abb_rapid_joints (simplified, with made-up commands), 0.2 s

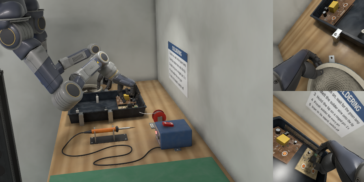R joints 22 40 -77 93 5 -81 59, 512 -30 69, 5 -2 -100, 100 0 5, 30, tips 15 25 124, 24 70 125, 7 70 125, -10 41 60, -22 40 55. L joints 64 17 -44 96 20 -95 -29, 394 341 18, -37 8 -93, -90 21 38, 14, tips 15 -32 126, 23 -61 126, 7 -61 126, -10 -40 66, -21 -39 59. Torso joints 614. Base. Camera 360 -1518 584, 12 95 -30, 99 -14 -5
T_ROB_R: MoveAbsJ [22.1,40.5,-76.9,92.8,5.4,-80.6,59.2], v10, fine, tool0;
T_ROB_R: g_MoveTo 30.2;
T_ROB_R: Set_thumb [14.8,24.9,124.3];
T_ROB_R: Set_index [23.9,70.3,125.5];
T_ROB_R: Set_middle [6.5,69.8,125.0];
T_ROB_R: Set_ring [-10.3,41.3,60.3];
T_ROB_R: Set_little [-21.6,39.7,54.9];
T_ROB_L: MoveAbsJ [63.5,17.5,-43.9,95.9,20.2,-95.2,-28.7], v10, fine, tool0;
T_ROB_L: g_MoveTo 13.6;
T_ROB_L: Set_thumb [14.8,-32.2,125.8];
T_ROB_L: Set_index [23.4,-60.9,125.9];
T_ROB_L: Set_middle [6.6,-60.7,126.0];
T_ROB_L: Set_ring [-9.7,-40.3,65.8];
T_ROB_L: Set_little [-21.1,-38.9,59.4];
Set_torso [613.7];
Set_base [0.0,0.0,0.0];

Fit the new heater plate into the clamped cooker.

T_ROB_R: MoveAbsJ [22.5,41.8,-74.9,97.6,5.6,-88.8,62.5], v200, fine, tool0;
T_ROB_R: g_MoveTo 30.1;
T_ROB_R: Set_thumb [15.0,25.3,124.4];
T_ROB_R: Set_index [23.9,69.9,125.5];
T_ROB_R: Set_middle [6.5,68.9,125.0];
T_ROB_R: Set_ring [-10.3,42.3,63.3];
T_ROB_R: Set_little [-21.0,39.6,56.0];
T_ROB_L: MoveAbsJ [63.6,17.4,-43.8,95.9,20.3,-95.2,-28.8], v10, fine, tool0;
T_ROB_L: g_MoveTo 0.0;
T_ROB_L: Set_thumb [16.8,-52.3,118.8];
T_ROB_L: Set_index [22.4,-48.9,122.9];
T_ROB_L: Set_middle [5.7,-48.7,122.0];
T_ROB_L: Set_ring [-9.8,-40.3,63.8];
T_ROB_L: Set_little [-21.1,-39.9,57.5];
Set_base [0.0,-0.1,0.0];
